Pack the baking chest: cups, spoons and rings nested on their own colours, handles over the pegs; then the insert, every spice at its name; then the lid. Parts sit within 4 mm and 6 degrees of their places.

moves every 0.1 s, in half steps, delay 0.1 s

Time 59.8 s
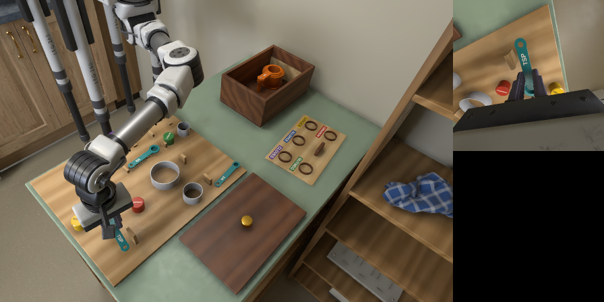C549 R442672337499600502422500437017e479616419

R505370504
R516384519
R531400537
R553420561
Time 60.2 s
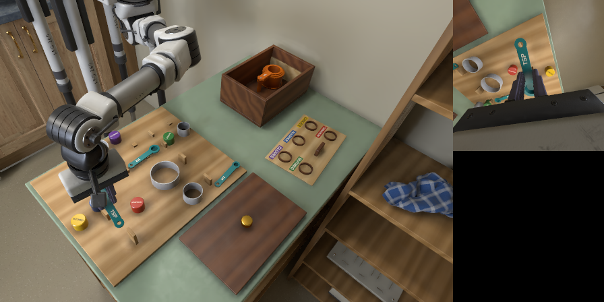C549 R445646339498600501422500437017e478603421

R567440581501504498500
R580464598501510498500
R584482604501516498500
R589496608503524497500
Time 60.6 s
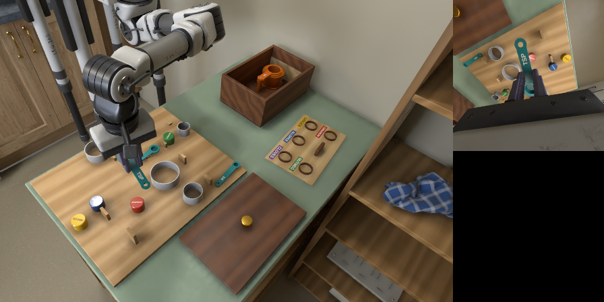C549 R459635357500600501419500441017e492594435

R589504608504530495500
R589512608504534495500
R587518607503536497500
R587520607501538496500e558524613
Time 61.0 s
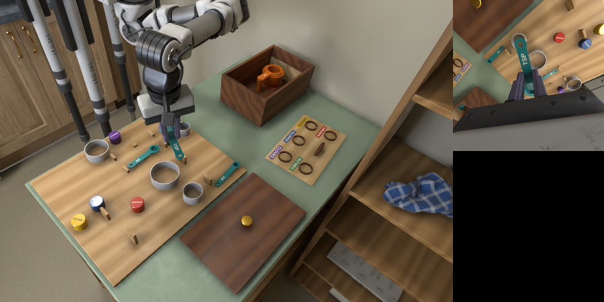C549 R478636380504600502408504460017e508593458

R590520607502540494500e550530617
R589520605502540494500e542532620
R589520605501538496500e532536622
R589518605500538494500
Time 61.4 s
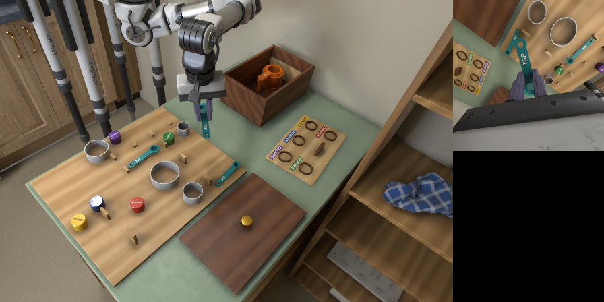C549 R496640402508600501401508488017e519598483

R587518604500538494500e504520633
R586518603498538496500e490512637
R587518604498538496500
R587518604497538495500
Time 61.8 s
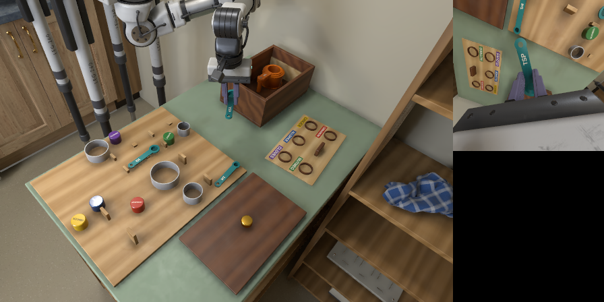C549 R515644424511599496402512515017e520604511

R586518603498536493500e464522622
R586518603497538495500e454514611
R586516603497538495500e456534600
R586518603498536496500
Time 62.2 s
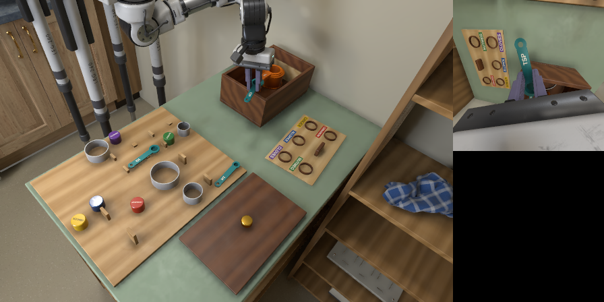C549 R533648447514599490410516541017e514610537

R587518601498536496500
R586518603498532496500
R586518603497526497500
R586524603497518497500
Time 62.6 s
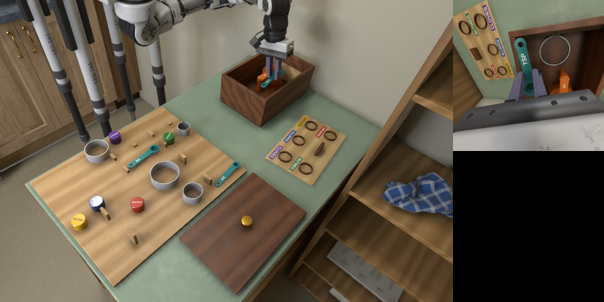C549 R551652469513598485423520560017e505620553

R584534599500512497500
R570550584501506498500
R553566564
R530580536
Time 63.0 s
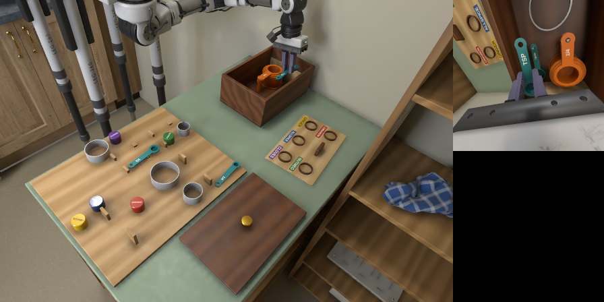C549 R567660488512598483428520566017e500628560

R511584512
R500570500
R498548499
R500524500e496522502
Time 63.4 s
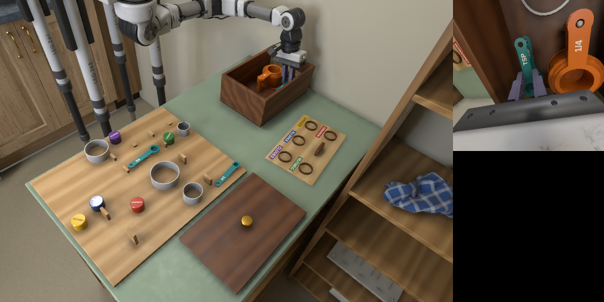C549 R570676491512598483428520566017e498636561

Re501510498
R500500497500502500500
hold
hold
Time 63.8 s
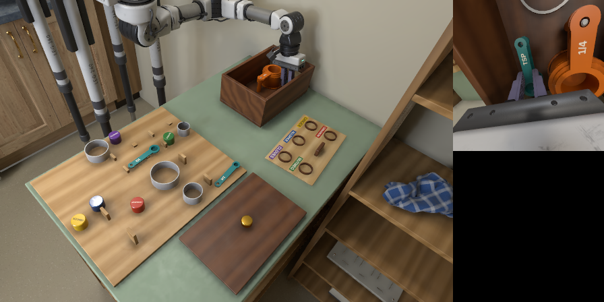C549 R570678491512598483428521566017e497638561

hold
R499506502
R499510502
R499512502
R500512500
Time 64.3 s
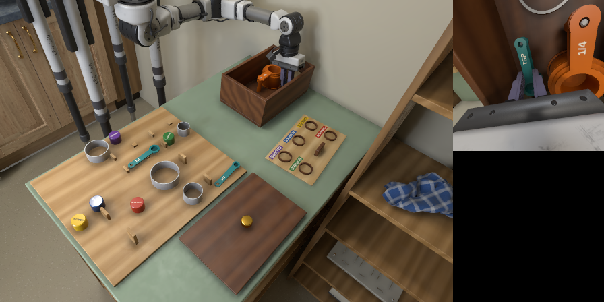C549 R570679491512598483428521566017e497639562

R500512500
R500510500
R500508500
hold
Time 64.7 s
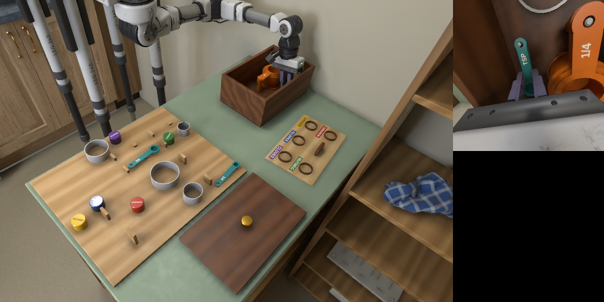C549 R570681491512598483428521566017e497640562

hold
hold
R500500500500500500506
hold
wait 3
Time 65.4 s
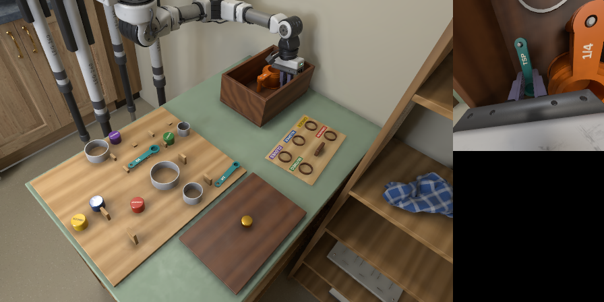C549 R570682491512598483428521566017e497640562

hold
hold
R500474500
R498446499
R491416492
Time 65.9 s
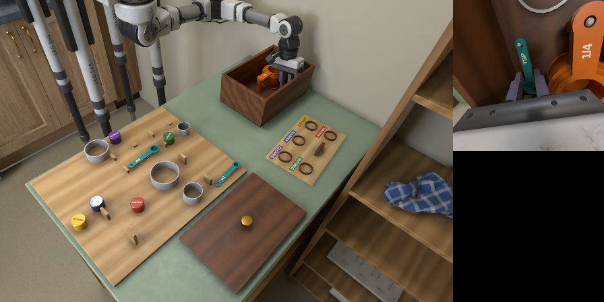C549 R570680491512598483428520566023e497639562

R477402483
R458404469
R440420456502500501508
R422442441
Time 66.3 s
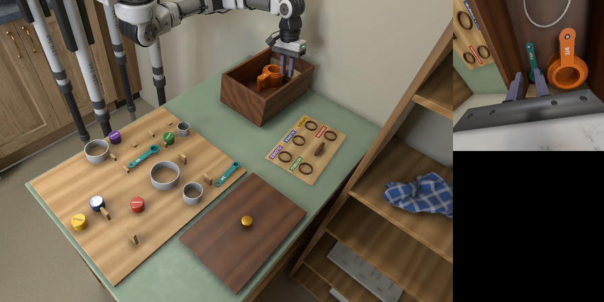C549 R565661488513598483428521566023e498629561

R405458429502498504500e512474486
R395476423503498505500
R392490420503498505500
R391502422503498505500
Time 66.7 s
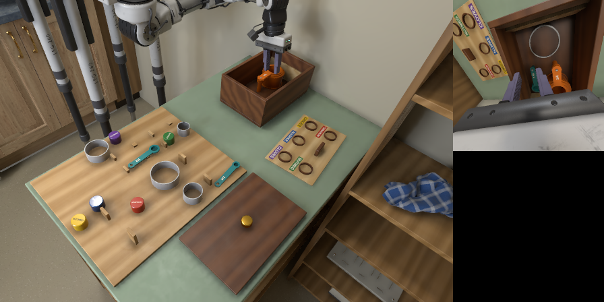C549 R546651474511598485427518566031e500623559

R389510420505500507500
R390516419505500507500
R390522419505498507500
R392524420503498505500
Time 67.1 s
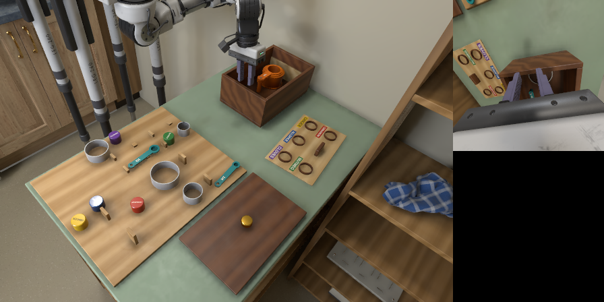C549 R523653457508599489426513566031e507617550

R391524422503498505500
R391524422503498508500
R392526420505498507500
R393526421503500505500
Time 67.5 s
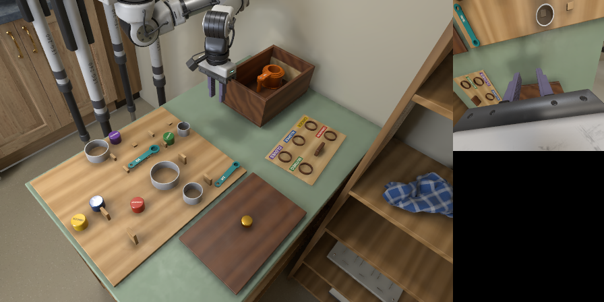C549 R500658440504600492425508565031e516611532

R393526421503500505500
R393524421503498505500
R393524421503498505500
R392524420503498505500
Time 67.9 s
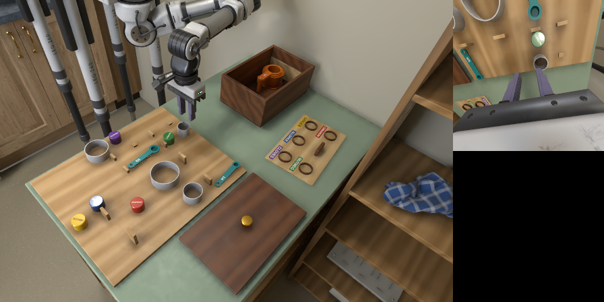C549 R478663423501600496424504565031e522606504

R395524420
R398528423500500503500
R408532429500500503500
R434536448
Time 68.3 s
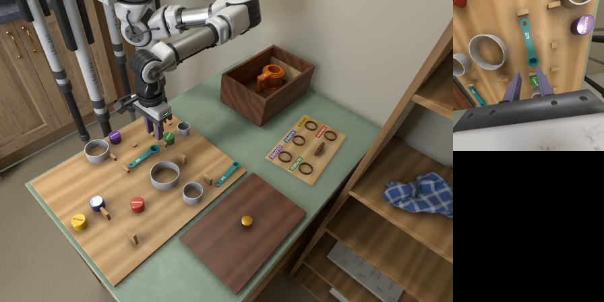C549 R455669406499600498423501564031e518603473

R462536470
R485524487
hold
hold
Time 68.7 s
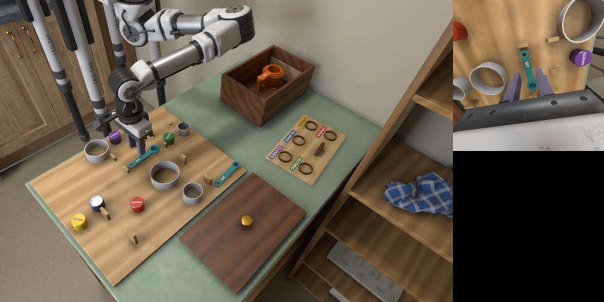C549 R445675399498600498423500564031e514605459

hold
R501522498
R501542498500498500500
R503546500
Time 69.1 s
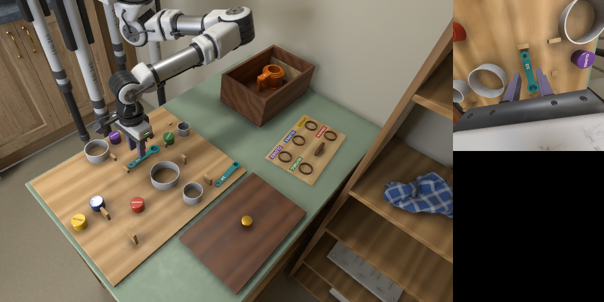C549 R445679398498600498423500564031e514606459

R500536500
R500526500
R500516500
hold
